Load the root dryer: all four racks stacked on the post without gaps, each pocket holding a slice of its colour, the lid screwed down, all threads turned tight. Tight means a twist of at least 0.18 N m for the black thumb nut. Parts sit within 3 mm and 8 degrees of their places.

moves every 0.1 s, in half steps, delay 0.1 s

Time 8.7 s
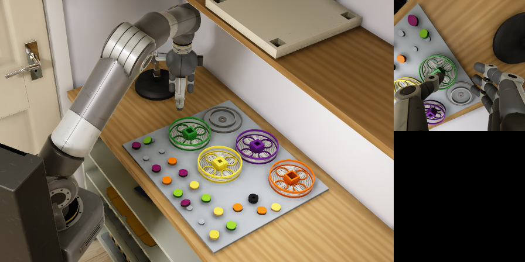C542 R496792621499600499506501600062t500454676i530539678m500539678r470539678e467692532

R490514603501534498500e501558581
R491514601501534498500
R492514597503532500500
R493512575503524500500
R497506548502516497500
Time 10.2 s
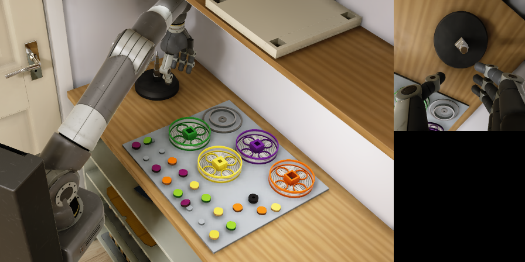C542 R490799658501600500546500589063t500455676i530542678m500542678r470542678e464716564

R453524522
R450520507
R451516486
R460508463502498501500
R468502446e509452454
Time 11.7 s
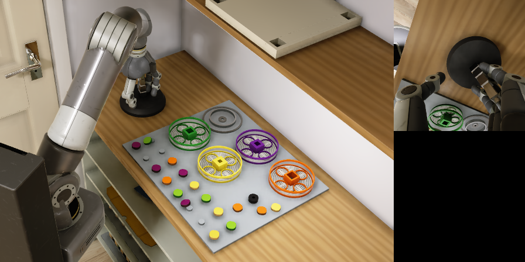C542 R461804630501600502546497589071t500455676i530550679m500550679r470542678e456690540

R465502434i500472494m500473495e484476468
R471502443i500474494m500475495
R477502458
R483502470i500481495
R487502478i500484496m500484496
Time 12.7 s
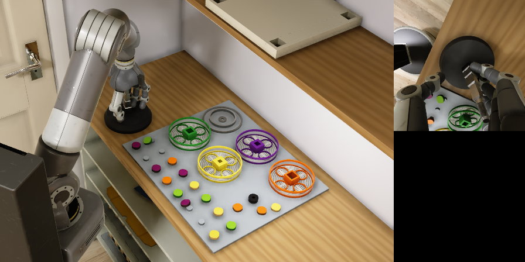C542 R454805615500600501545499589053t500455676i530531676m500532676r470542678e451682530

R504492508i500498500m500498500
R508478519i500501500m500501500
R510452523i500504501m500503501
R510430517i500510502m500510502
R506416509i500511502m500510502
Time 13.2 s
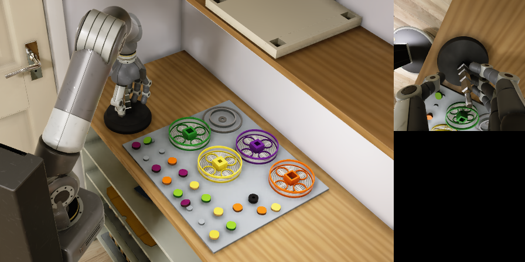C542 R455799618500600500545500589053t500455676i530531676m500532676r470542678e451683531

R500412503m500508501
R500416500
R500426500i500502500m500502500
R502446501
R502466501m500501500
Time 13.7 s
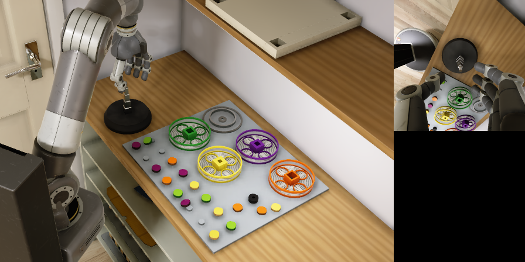C542 R456776619500600501545499589063t500455676i530542678m500542678r470542678e444678525

R500486500
R500498500
hold
hold
Rt500499500i500502500m500501500r500502500
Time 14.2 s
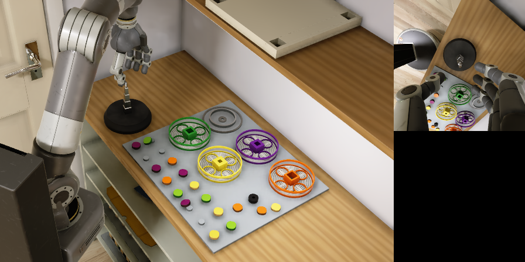C542 R456772619500600500545500589064t500455676i530542678m500542678r470542678e443677524

Rt500491503i500513501m500510503r500513501
Rt500474505i500544500m500526504r500545500
Rt500464502i500565489m500540501r500565489
Rt500461497i500564479m500538497r500564479
Rt500474496i500536484r500536484
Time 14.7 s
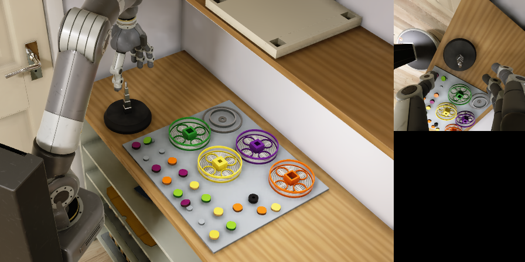C542 R456772619500600500545500589121t500429680i530593676m500573682r470593676e443677524

Ri500521486r500521486
Rt500493498i500510492r500510493
Ri500506495
R501500498t500504499m500494500
R503500492500498500500t500511500m500488500
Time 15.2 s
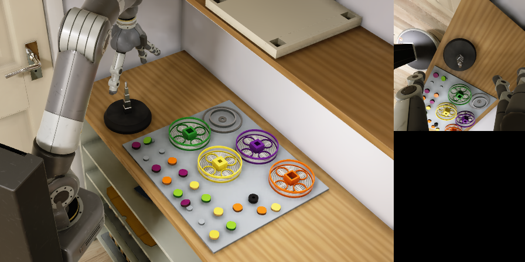C542 R456772619500600500545500589152t500408676i530624657m500590678r470624657e443677524

R508500486500494500500t500511500m500488500
R514498475500490500500t500510499m500489499
R520500467500486500500t500508499m500489499
R523500460500482500500t500507500m500489500
R526502452498480499500t500506500m500488500
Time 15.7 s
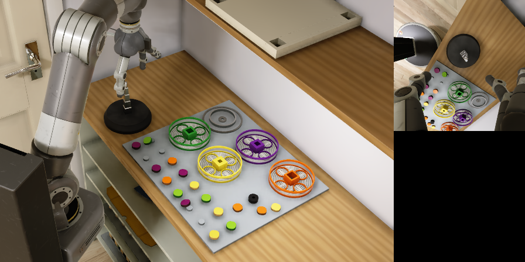C542 R459772613500600500536500593124t500423676i530625657m500571678r470623658e441676520

R527504450498480499500t500507499m500487500
R527506450500480500500t500507499m500488500
R529510449499480502500t500508499m500488500
R527514450499480502500t500509500m500488500
R526520452498480499500t500509500m500488500
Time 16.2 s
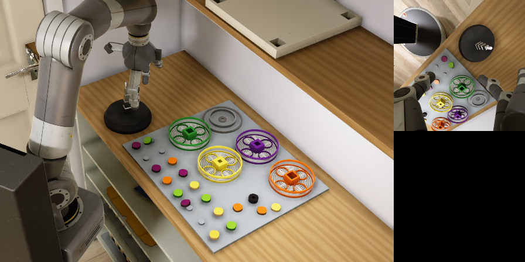C542 R467774599500600500516500599097t500433676i530624657m500553678r470623658e435673512

R522526454498478499500t500510500m500488500
R516534462500478500500t500510500m500488500
R512544471500480500500t500510500m500488500
R504552478498480499500t500510500m500488500
R496554482498480499500t500512500m500488500
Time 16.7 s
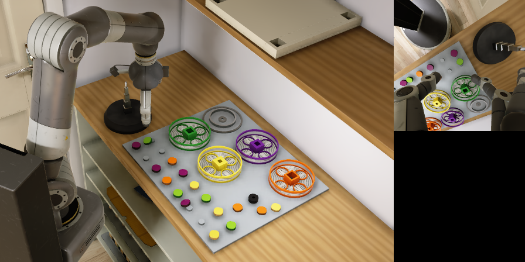C542 R472784588500600500496500600066t500446676i530624657m500535678r470623658e432671508

R486552485500480500500t500512500m500488500e517504500
R477548488500478500500t500512500m500488500
R470544490500478500500t500512500m500495500
R466540492500480500500t500512500m500495500
R473536492500484500500t500512500
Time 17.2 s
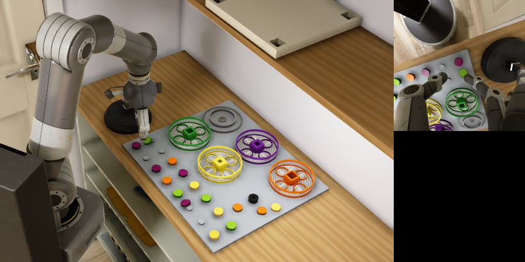C542 R466798585500600499475500597035t500462676i530624657m500521678r470623658e436672509

R484530495500488500500t500512500
R491522498500490500500t500512500
R496514499500494500500t500504499i500499501m500493498r500501499
R500506500t500501500i500501500m500499500
R500502500t500503499i500500501m500496499
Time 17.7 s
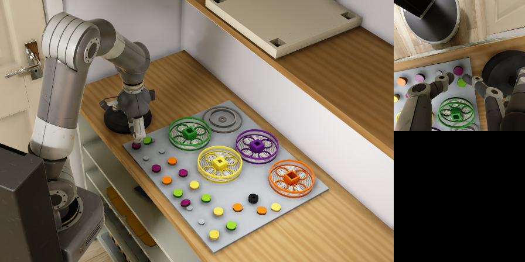C542 R462804584500600499466501594018t500476676i530624657m500517678r470623658e439673511

Rt500513496i500495504m500485493r500499501
Rt500504501i500499500m500503501r500502498
R500500500500498500500t500500501i500502498
R500502500500492500500t500497502
R500506500500484500500r500503497
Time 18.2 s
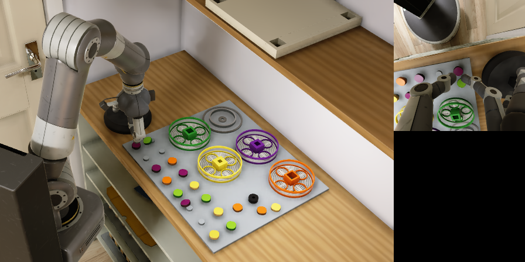C542 R462804584500600499464501593011t500481675i530624657m500515678r470622659e439673511

R498510499500476500500
R498514499500470500500
R499518502502474501500
R499522502502482501500t500505500m500494500r500503497
R498522499500492500500
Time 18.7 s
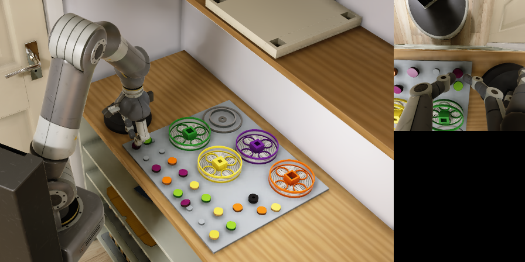C542 R462808584500600500444500583015t500480676i530625656m500518678r470622659e442674512

R498518499t500505500
R500508500t500505500m500494500r500503497
Rt500499500m500493499
Rt500499500
Rt500503499i500498502m500494497r500503498
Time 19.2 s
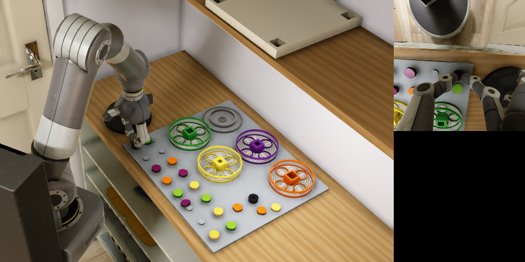C542 R462810584500600500443500582007t500484676i530625656m500514679r470621660e444675513

R501504498i500494505m500494497r500499500
R501496498i500493506r500498502
R506484499t500504499i500492506r500494505
R520462500i500493505r500492506
R541452498i500493505r500495503
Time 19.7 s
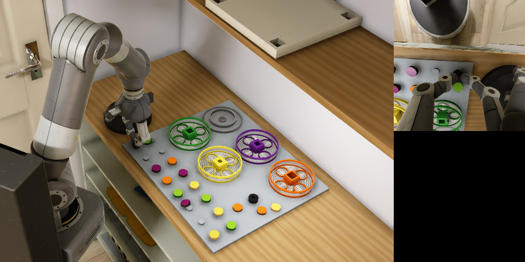C542 R463808584500600500443500582006t500483676i530617663m500512678r470618663e443675512

R572462497r500497502
R595476497i500496503r500497502
R602488497
R602496494e561520499
R601500496
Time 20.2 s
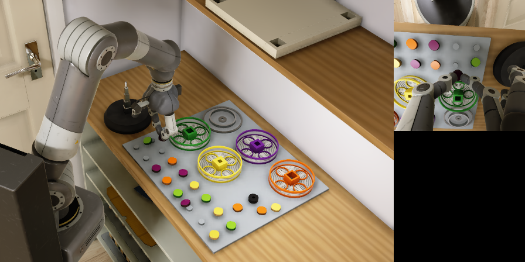C542 R486800583500600500443500582006t500483676i530611667m500512678r470612667e447675510

R605500497
R602500497
R601500496
R604500495
R602500497
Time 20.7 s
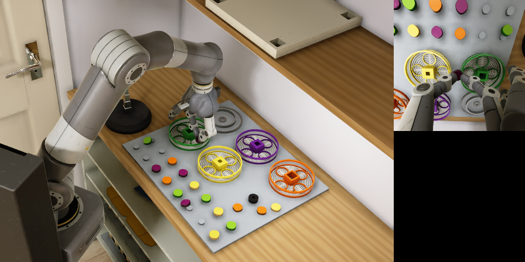C542 R515800581499600500443500582006t500483676i530610668m500512678r470611667e464683510

R602500497
R601502496
R598504496
R587508498e550544507
R561516499
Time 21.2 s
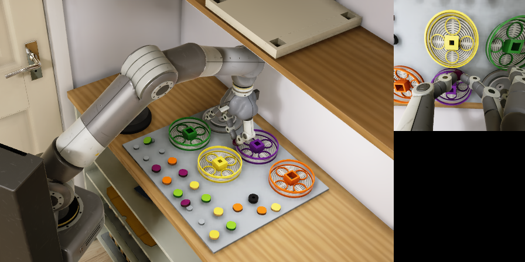C542 R543801580499600500443500582006t500483676i530610668m500512678r470611667e479694513

R537518498
R513510500
hold
hold
hold
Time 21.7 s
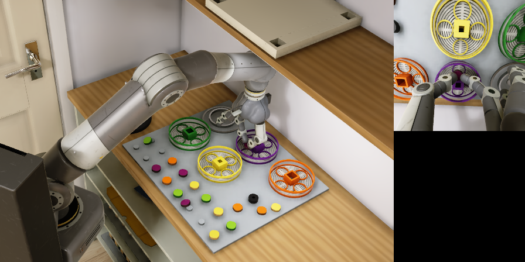C542 R550804580500600500443500582006t500483676i530610668m500512678r470611667e486700514

R498520503
R496538505
R496536502
R498520499
R498508499t500502499i500504498m500497498r500503498
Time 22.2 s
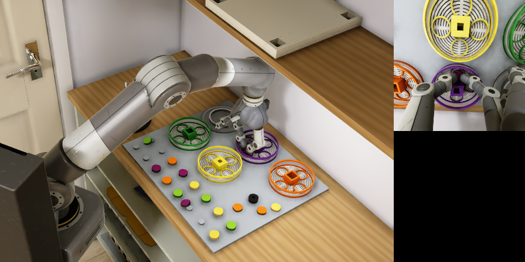C542 R549810580500600500443500582006t500483676i530610668m500512678r470611667e487701514

R500504500t500499499i500510493m500502499r500509493
Rt500497500i500513490m500506500r500513490
Rt500496500m500506500r500511491
Rt500497500
hold
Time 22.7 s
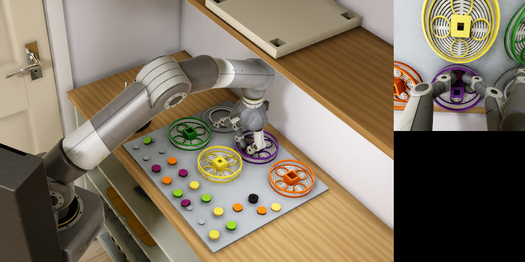C542 R549811580500600500443500582013t500481676i530623658m500517678r470623658e487702514

Ri500501499
R500492500
R498480499
R484464488
R469454472
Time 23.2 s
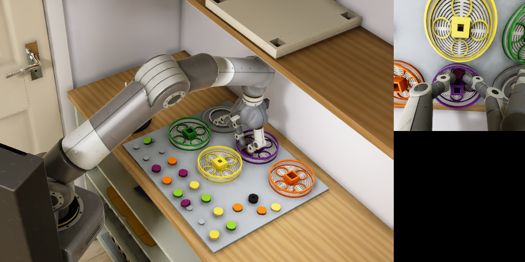C542 R549808580500600500443500582015t500480676i530624657m500518678r470625657e486701514

R449458451
R431474435
R421488428
R420494427
R421498428
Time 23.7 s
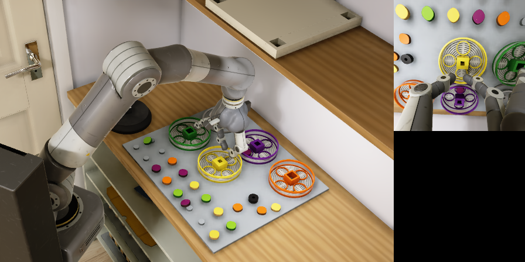C542 R532800564501600500443500582015t500480676i530625657m500518678r470625657e471686504

R423500427
R423504429
R428510436
R450518453
R470522473
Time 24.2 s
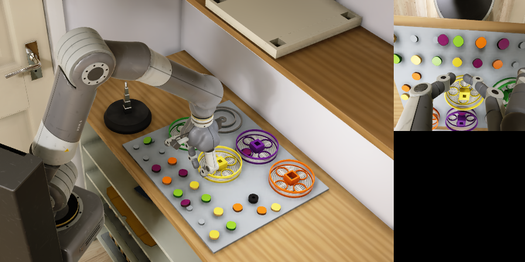C542 R511801545501600500443500582015t500480676i530625657m500518678r470625657e448674498

R488516489
hold
R500500500
hold
R500504500e506502492
R500518500
